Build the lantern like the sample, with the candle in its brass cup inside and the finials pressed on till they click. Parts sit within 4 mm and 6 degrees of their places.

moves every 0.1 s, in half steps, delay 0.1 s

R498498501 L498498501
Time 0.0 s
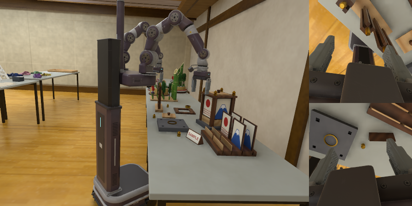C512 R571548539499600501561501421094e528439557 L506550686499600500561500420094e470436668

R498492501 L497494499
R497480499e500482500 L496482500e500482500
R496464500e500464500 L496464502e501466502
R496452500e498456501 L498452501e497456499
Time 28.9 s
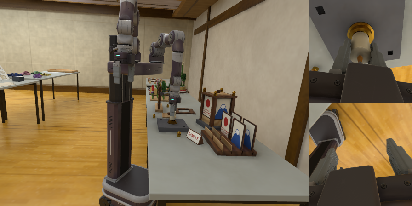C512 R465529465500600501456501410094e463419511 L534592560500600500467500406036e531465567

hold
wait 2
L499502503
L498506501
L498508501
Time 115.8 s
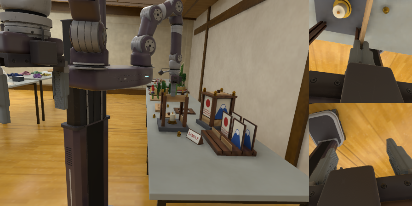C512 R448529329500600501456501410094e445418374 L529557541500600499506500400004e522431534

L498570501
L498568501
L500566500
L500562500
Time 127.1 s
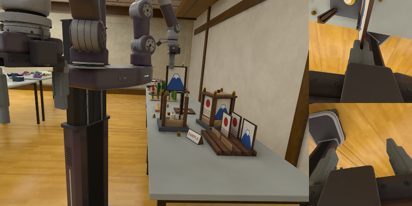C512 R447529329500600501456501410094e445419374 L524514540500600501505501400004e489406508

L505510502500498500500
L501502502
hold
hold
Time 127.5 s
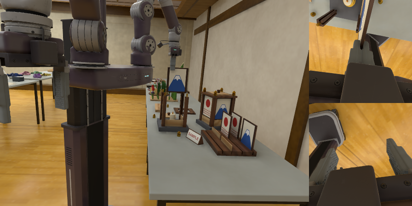C512 R448529330500600501456501410094e445419374 L526516540500600501506501400004e491407510

L500500500500502500500
hold
hold
hold
L499504503
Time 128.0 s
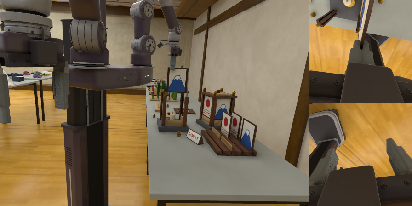C512 R448529330500600501456501410094e445419374 L526516540500600501505501400004e491407510

L499508503
L501510502
L500510500
L500508500
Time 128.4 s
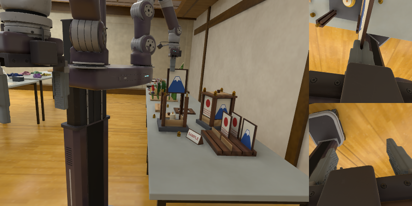C512 R448529330500600501456501410094e445419374 L526518540500600500505501400004e492407511

L501508502
L501510502
L501510502
L500508500
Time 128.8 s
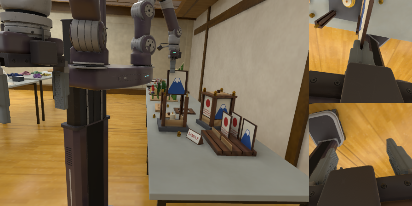C512 R448529329500600501456501410094e445419374 L526520540500600501505501400004e494407512

L498508501
L498508501
L501508502
L501508502
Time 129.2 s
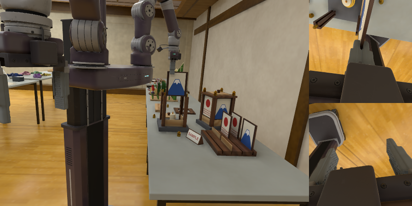C512 R448529330500600501456501410094e445419374 L526522540500600501505501400004e495408513

L501508502
L500508500
L500508500
hold
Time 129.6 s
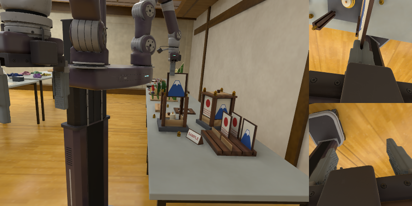C512 R448529330500600501456501410094e445419374 L526524540500600501505501400004e496409514

hold
hold
L501524502
L501550502
L501566502
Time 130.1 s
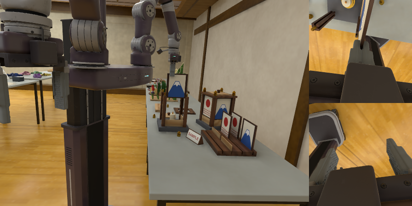C512 R447529329500600501456501410094e445419374 L526526540500600500505500400004e499410516

L501572502
L501574502
L498576501
L498576501
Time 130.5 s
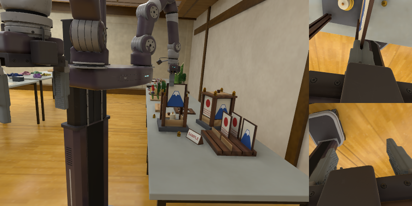C512 R448529330500600501456501410094e445419374 L526542540499600500505500400004e511418527

Re500498500 L500572500e538562533
Re500496500 L500560500e517556516
Re500496500 L500542500e504542503
L498522501e498522501
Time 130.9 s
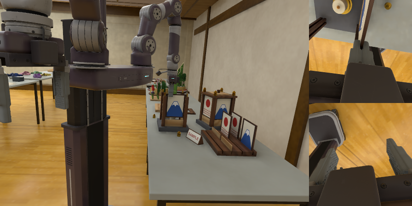C512 R448529330500600501456501410094e445418374 L526558540500600500505500400004e519431534

Le498506501
hold
L501500502
hold
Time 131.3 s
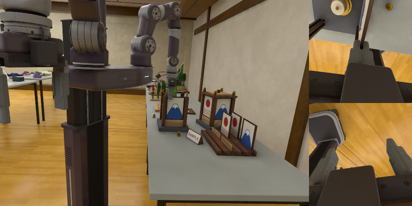C512 R447529329500600501456501410094e445418374 L526560540500600501505501400004e519434534

hold
L500500500500500500516
hold
hold
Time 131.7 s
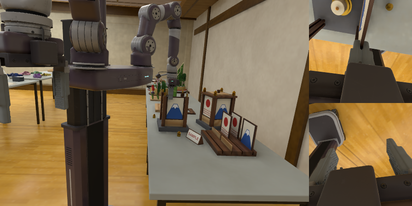C512 R448529330500600501456501410094e445418374 L526561540500600501505501400015e519434534

hold
hold
hold
hold
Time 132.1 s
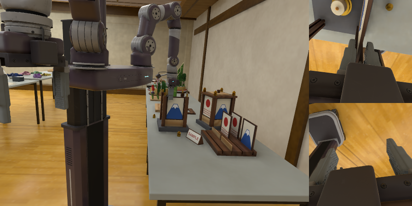C512 R448529330500600501456501410094e445418374 L526561540500600501505501400020e519434534

L498472501
L504446498500498500500
L520448482499488498500
L538460464497476499500
